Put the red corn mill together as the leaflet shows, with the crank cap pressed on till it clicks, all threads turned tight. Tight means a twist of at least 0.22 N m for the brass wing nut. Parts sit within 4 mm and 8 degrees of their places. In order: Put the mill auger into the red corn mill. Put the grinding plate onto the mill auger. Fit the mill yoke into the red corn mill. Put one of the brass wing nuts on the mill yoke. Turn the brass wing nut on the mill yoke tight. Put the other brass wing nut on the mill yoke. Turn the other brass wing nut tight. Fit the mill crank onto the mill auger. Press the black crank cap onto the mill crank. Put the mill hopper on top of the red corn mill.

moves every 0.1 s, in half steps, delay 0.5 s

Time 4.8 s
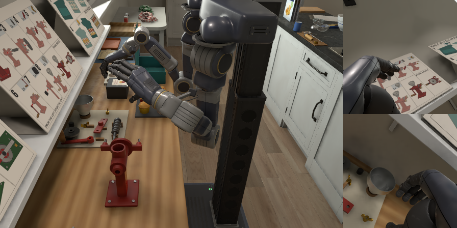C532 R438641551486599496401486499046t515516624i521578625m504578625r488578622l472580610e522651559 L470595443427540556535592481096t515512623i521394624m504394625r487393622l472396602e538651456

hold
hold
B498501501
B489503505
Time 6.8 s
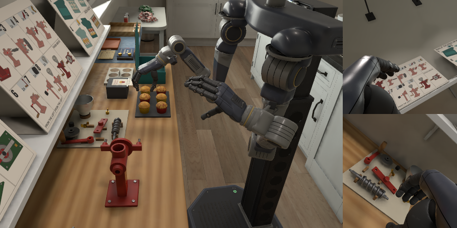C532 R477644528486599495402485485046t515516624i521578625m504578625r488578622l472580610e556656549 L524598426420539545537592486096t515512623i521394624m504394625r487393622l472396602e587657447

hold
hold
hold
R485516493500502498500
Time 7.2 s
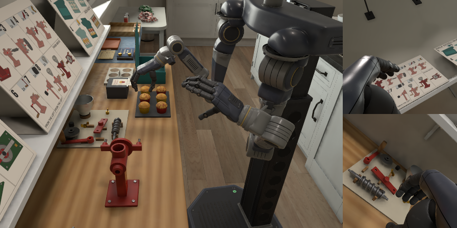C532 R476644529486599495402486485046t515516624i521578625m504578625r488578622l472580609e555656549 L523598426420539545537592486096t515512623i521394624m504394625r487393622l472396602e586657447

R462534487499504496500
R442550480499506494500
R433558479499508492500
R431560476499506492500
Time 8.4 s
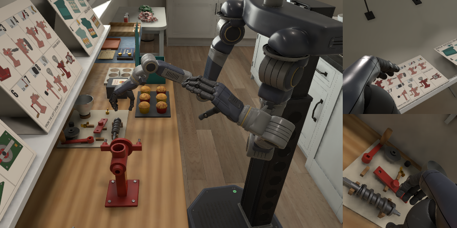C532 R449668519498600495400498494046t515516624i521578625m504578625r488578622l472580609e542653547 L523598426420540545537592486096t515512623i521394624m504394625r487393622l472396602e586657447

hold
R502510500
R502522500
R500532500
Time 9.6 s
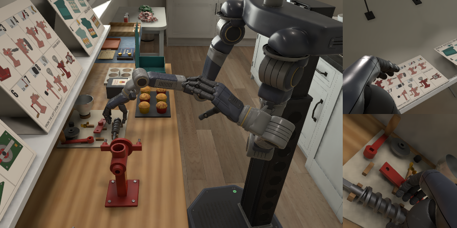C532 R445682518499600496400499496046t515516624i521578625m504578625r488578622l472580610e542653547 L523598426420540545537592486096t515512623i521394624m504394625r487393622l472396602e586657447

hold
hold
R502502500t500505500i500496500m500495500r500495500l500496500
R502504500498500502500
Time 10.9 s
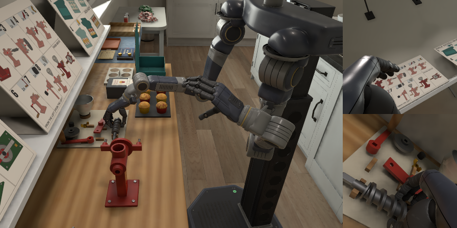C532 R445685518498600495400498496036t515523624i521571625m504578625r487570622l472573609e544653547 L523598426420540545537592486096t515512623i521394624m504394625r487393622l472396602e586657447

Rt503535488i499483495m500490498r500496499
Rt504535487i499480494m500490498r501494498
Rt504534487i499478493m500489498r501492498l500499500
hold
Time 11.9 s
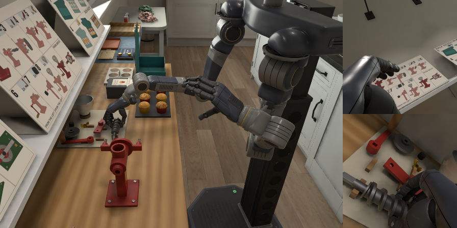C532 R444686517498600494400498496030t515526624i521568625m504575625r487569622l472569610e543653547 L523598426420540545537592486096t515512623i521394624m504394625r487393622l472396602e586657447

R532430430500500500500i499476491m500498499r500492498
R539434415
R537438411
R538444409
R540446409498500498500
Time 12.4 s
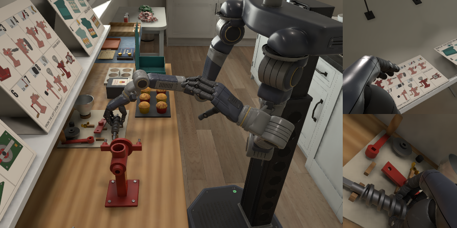C532 R445680516499600495400498496027t515527624i521569626m504570624r488569622l472569610e542653547 L522598426420540545537592486096t515512623i521394624m504394625r487393622l472396602e586657447

R539446411
R537446415
R529458436
R519472461498498500500
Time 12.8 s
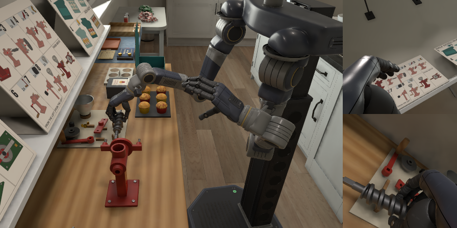C532 R452666499499600495400498496027t515527624i519569626m504570624r487567622l472569610e538651542 L523598426420540545537592486096t515512623i521394624m504394625r487393622l472396602e586657447

R509486483
hold
Rt502533487i501475491r501495498
hold
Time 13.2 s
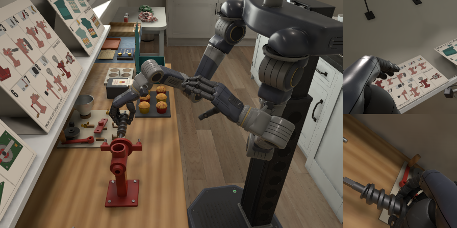C532 R460655480500600495400499496027t515527624i519569626m504570624r487567622l472569610e531647533 L523598426420540545537592486096t515512623i521394624m504394625r487393622l472396602e586657447

hold
hold
R503496496492500501500
R503498492482500501500
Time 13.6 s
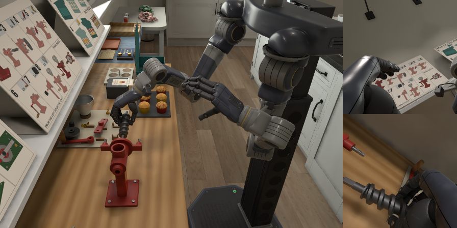C532 R463652474500600494400500495027t515527624i519569626m504570624r487567622l472569610e529645530 L523598426420540545537592486096t515512623i521394624m504394625r487393622l472396602e586657447

R504498488476498500500
R505498483472498499500
R505496470476498500500
R505496458486500500500
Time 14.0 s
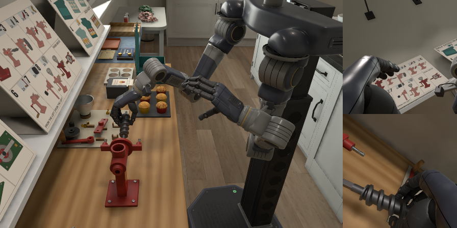C532 R463652474500600494400500495027t515527624i521569626m504570624r487568621l472569610e529645530 L523598426420540545537592486096t515512623i521394624m504394625r487393622l472396602e586657447

R504496452494500501500e486490486
R504496452e484486485
R502496466
R504496478
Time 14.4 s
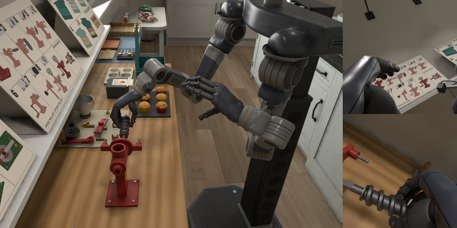C532 R463652470500598478400499494027t514527624i521569626m504570624r487568621l472569610e533647532 L523598426420540545537592486096t515512623i521394624m504394625r487393622l472396602e586657447

R503496492
Rt504533487m500499500
hold
R502496502498500500500
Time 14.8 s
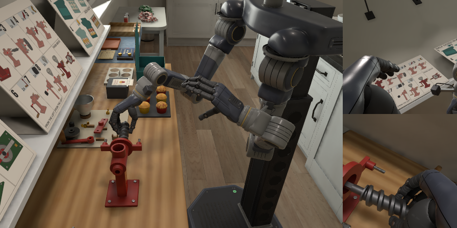C532 R463653460500596472400499494027t514527624i521569626m504570624r487568621l472569610e531645529 L523598426420540545537592486096t515512623i521394624m504394625r487393622l472396602e586657447

hold
R502496498498502500500
R503496494498504500500
R502494490498504500500
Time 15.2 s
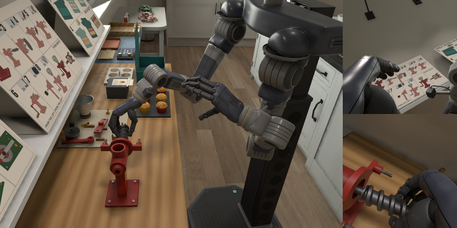C532 R464652457500596472400498494027t514527624i521569626m504570624r487568622l472569610e530644528 L523598426420540545537592486096t515512623i521394624m504394625r487393622l472396602e587657448

R502496490
R502496490
R504496490
R504494490
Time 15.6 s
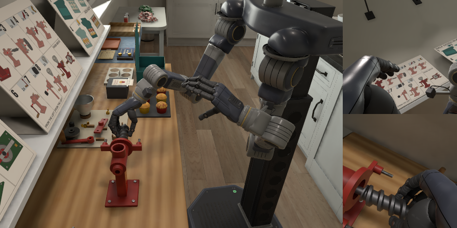C532 R464653456500596471400499495027t514527624i521569626m504571624r487568622l472569610e530644528 L523598426420540545537592486096t515512623i521394624m504394625r487393622l472396602e587657448

R501496492
R501496492
R504496490
R504496490
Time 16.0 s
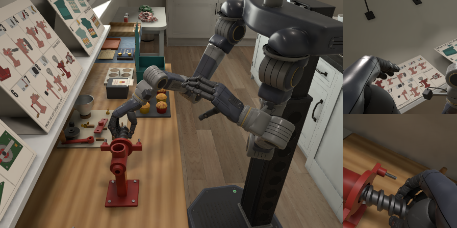C532 R464653454500596471400499496027t514527624i521569626m504571624r487568622l472569610e530644526 L523598426420540545537592486096t515512623i521394624m504394625r487393622l472396602e587657448

R501496492
R501494492
R502494490
R504496490t505533487r500493498
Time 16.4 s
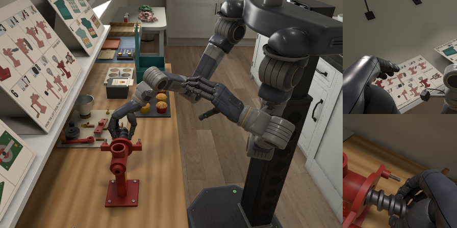C532 R464652451500596471400499496027t514527624i521569626m504571624r487568622l472569610e529642524 L523598426420540545537592486096t515512623i521394624m504394625r487393622l472396602e587657448

R504496490
R501496492
R501496492
R504496490
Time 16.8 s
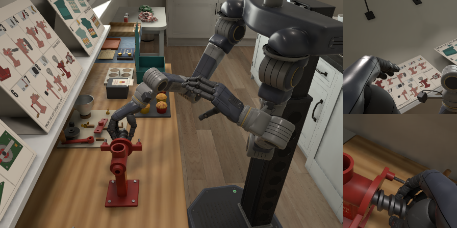C532 R464652449500596471400499496027t514527624i521569626m504571624r487568622l472569610e529642523 L523598426420540545537592486096t515512623i521394624m504394625r487393622l472396602e587657448

R504496490
R502496490
R502496490
R503494492
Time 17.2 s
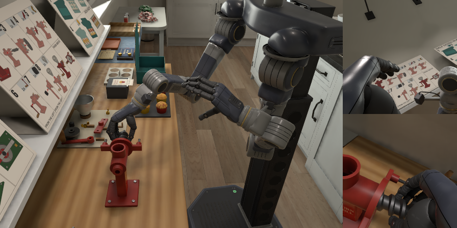C532 R464653446500596471400499496027t515527624i521569626m504571624r487567621l472569610e528641521 L523598426420540545537592486096t515512623i521394624m504394625r487393622l472396602e587657448

R503496492
R501496494
hold
hold
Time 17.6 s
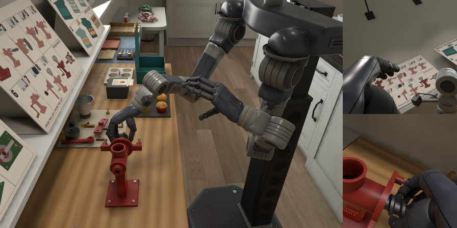C532 R464653443500596471400499496027t515527624i521569626m504571624r487567621l472569610e528640520 L523598426420540545537592486096t515512623i521394624m504394625r487393622l472396602e587657448

hold
hold
hold
R503494505
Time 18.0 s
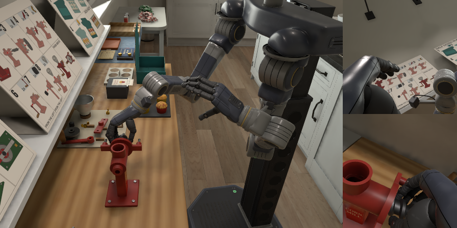C532 R464653441500596471400499496027t515527624i521569626m504571624r487567621l472569610e527639519 L523598426420540545537592486096t515512623i521394624m504394625r487393622l472396602e587657448

hold
Ri499474490m500499501
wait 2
R502498502t502517495i501486496r501497499
R500500502t501500500i501500500m500500499r500501500
Rt500499500i501502500m500502499r500502500l500502500
Rt500498500i500503500m500504500r500503500l500503500
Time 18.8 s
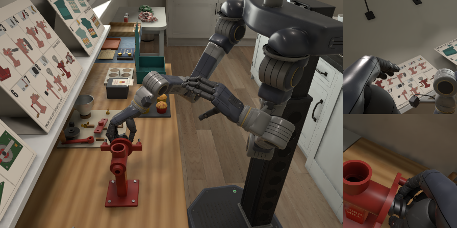C532 R464652442500596471400499496027t515527624i519569626m504571625r487567621l472569610e527639519 L523598426420540545537592486096t515512623i521394624m504394625r487393622l472396602e587657448

Rt500498500i500503500m500505500r500504500l500505500
R503498505t501492500i500505500m500506501r500507500l500508500
R503500519496506499500t501492500i501504500m500503500
R502502535494512499500t501495500m500500501r501503500
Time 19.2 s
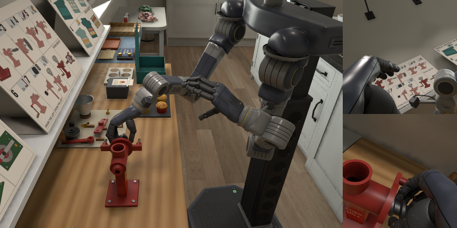C532 R464653442500596470400499496030t514525624i520570626m504570625r487568621l472569610e527639519 L523598426420540545537592486096t515512623i521394624m504394625r487393622l472396602e587657448

R501502543492516499500t500499500i501500500m500499500
R501502545492516499500
R501502543492516499500
R502502539494514499500t500501500
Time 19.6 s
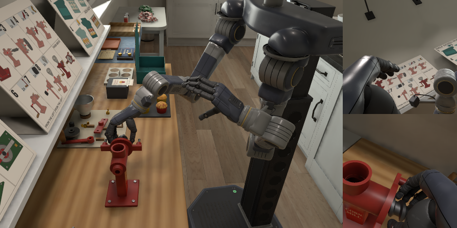C532 R464652442500595470400499497041t515520624i520575626m504577625r487574622l472576610e527639519 L523598426420540545537592486096t515512623i521394624m504394625r487393622l472396602e587657448

R500502524496508499500
R501500508
hold
hold
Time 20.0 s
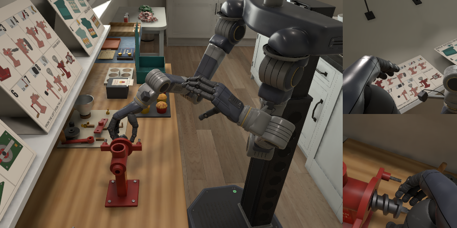C532 R464653451497593464400500508044t515517624i521576626m504576625r488576622l472578610e531643523 L523598426420540545537592486096t515512623i521394624m504394625r487393622l472396602e587657448

hold
Rt500504500i500495499m500496500r500496500l501497500
R502498500502500502500i500494499m500495500r500495500l501496500
Rt500504500i500495500m500495500r500495500
Rt500504500i500496500m500495500r500495500l500497500
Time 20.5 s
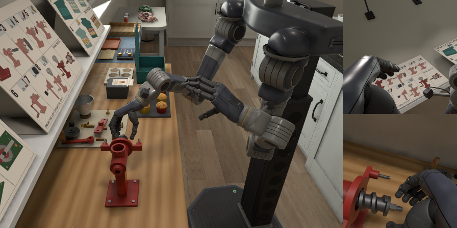C532 R464653454495592462401501514043t515518624i521576626m504576625r488576622l472578610e533645526 L523598426420540545537592486096t515512623i521394624m504394625r487393622l472396602e587657448

Ri500496500m500495500r500495500l500496500
Rt500503500i500496500m500495500r500495500
Rt500503500i500496500m500495500r500495500l500496500
Rt500504500i500496500m500495500r500495500l500495500
Ri500496500m500495500r500495500l500495500
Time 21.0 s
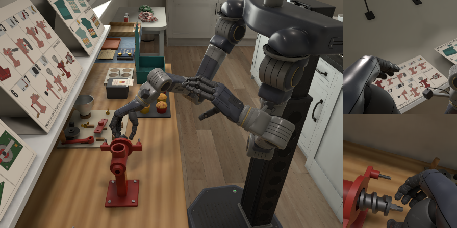C532 R464653454495593463401500513034t515521624i521570625m504571625r488571622l473575610e533645526 L523598426420540545537592486096t515512623i521394624m504394625r487393622l472396602e587657448

Rt499504500i500496500m500495500r500495500l500494500
Rt499504500i500496500m500495500r500495500l500494500
Rt500504500i500496500m500495500r500495500l500494500
Rt500504500i500496500m500495500r500495500l500494500
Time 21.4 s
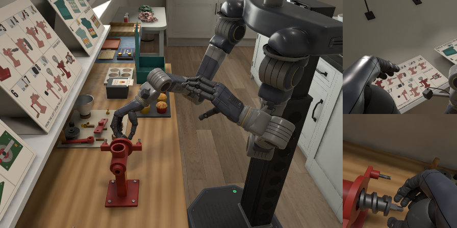C532 R464653454495593463401500513025t515525624i521566625m504565625r488565622l473571610e533645526 L523598426420540545537592486096t515512623i521394624m504394625r487393622l472396602e587657448

Rt500504500i500495500m500501500r500495500l500494500
R502498500t500504500i500495500r500495500l500494500
R503496496t500504500i500500499l500495499
R503494492t500505500i500501500
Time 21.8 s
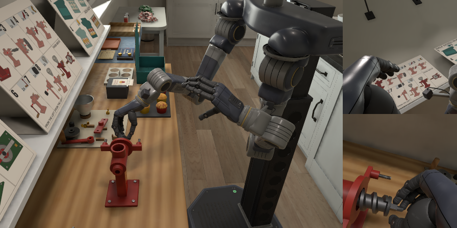C532 R464653454495593463401500513015t515530624i521561625m504559625r488559622l472563610e533645526 L523598426420540545537592486096t515512623i521394624m504394625r487393622l472396602e587657448

R501494492t501504499i500496499m500498499
R499494492t502509497i499491498m500496499
R501496492t502510496i499489497m501495498
R507498495t502511496m501495499r500499500l500499500
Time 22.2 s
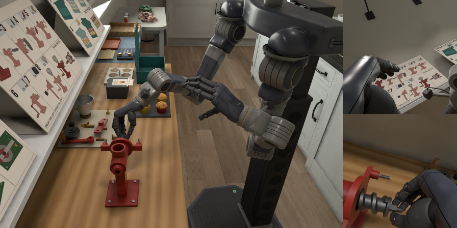C532 R464653454495593463401500514007t515535624i521556626m504558626r488552622l472555610e533645525 L523598426420540545537592486096t515512623i521394624m504394625r487393622l472396602e587657448

R507500495
R503500494m500497499
R501500494
R501502492
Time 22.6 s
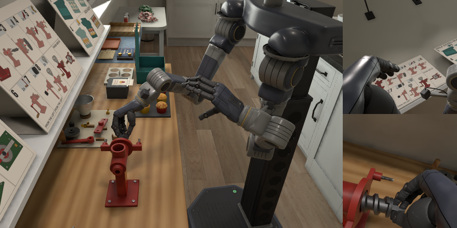C532 R463652452495593463401500514006t515536624i521556626m504558625r488551622l472553609e532644524 L523598426420540545537592486096t515512623i521394624m504394625r487393622l472396602e587657448

R502506490t502513496i500490496m500497498
R504508490t502514495i500489496m500496498
R504510490t502516494i499488495
R504510487i499489496
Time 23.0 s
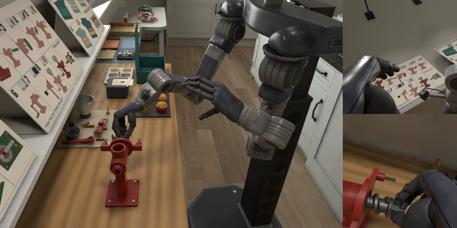C532 R464652451495593463401500514004t515537624i521556626m504556626r488550622l472552609e532644524 L523598426420540545537592486096t515512623i521394624m504394625r487393622l472396602e587657448

R505510485
R503510482t503515495
R503510484
R504510487
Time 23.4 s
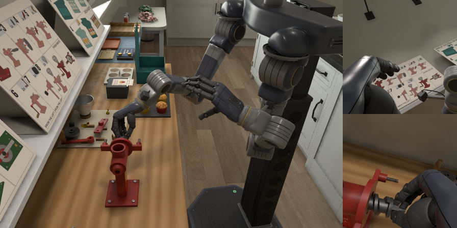C532 R464652450494593463401499514004t515537624i521556626m504556625r488550622l472552609e532643523 L523598426420540545537592486096t515512623i521394624m504394625r487393622l472396602e587657448

R504510488
R504508490
R504506490
R503504492
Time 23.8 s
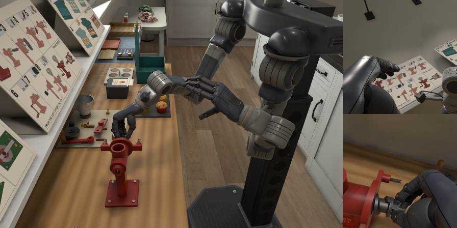C532 R464653448494593463401499514003t515537624i521556626m504556625r488550622l472552609e531643522 L523598426420540545537592486096t515512623i521394624m504394625r487393622l472396602e587657448

R503502492
R503500492
R504498488
R505498485
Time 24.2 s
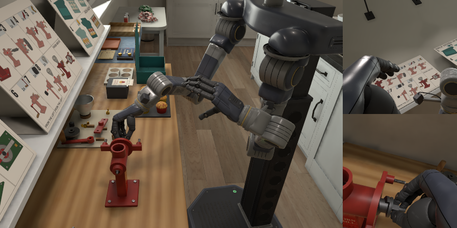C532 R464652446494593463401499514003t515537624i521556626m504556625r488550622l472552609e531642520 L523598426420540545537592486096t515512623i521394624m504394625r487393622l472396602e587657448

R505498481
R506498477
R505498472
R502500498500498500500
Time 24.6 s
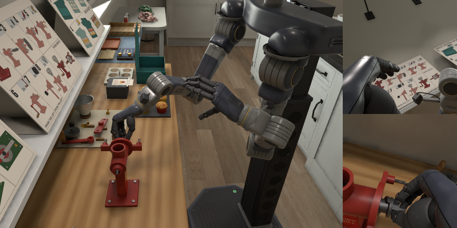C532 R464652446494593463401500514003t515537624i521556626m504556625r488550622l472552609e530642520 L523598426420540545537592486096t515512623i521394624m504394625r487393622l472396602e587657448

R503502509
R502500511500500500500t501515495m500495498
hold
hold
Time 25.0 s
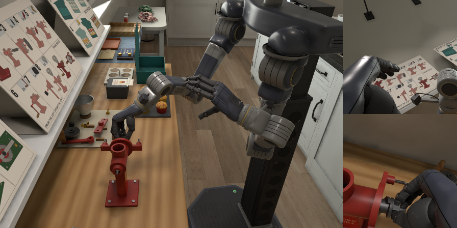C532 R464652445494593464401500515003t514537624i520556626m504556625r488550622l472552609e530641519 L523598427420540545537592486096t515512623i521394624m504394625r487393622l472396602e586657448

hold
R503500505t501514495m501496498
R503504509t501515494i499488495
R502506512
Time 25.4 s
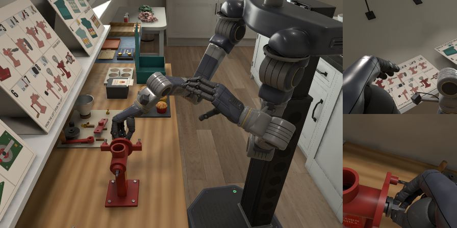C532 R464652444495593464401500514003t515538624i521556626m504556625r488550622l472552609e530641519 L523598425420539545537592486096t515512623i521394624m504394625r487393622l472396602e587657447

R502506514
R502508514500500500500
hold
R501508508
